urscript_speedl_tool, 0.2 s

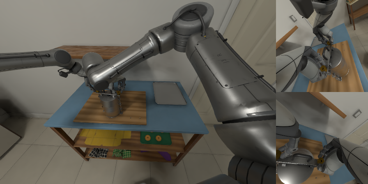R -120 343 438, -1 100 0, 56 0 83, 18, tips 16 33 134, 26 67 136, 6 68 135, -11 46 60. L -253 342 461, 0 100 1, -89 0 -45, 18, tips 16 -34 134, 26 -68 136, 7 -68 135, -11 -46 60. Base. Head -14 38. Camera 552, 0 62 79, 100 0 0

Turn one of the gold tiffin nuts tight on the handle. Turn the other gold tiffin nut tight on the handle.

speedl(in_tool([0.005, 0.003, 0.005, 0.02, -0.03, 1.04]), a=5) # right
rq_move(248) # right
set_thumb([0.000, 0.000, 0.000]) # right
set_index([0.000, 0.000, 0.000]) # right
set_middle([0.000, 0.000, 0.000]) # right
set_ring([0.000, 0.000, 0.000]) # right
speedl(in_tool([-0.006, 0.007, 0.006, 0.01, 0.03, 0.75]), a=5) # left
rq_move(247) # left
set_thumb([0.000, 0.000, 0.000]) # left
set_index([0.000, 0.000, 0.000]) # left
set_middle([0.000, 0.000, 0.000]) # left
set_ring([0.000, 0.000, 0.000]) # left
set_base([0.000, 0.000, 0.00])
set_head([0.00, 0.00])
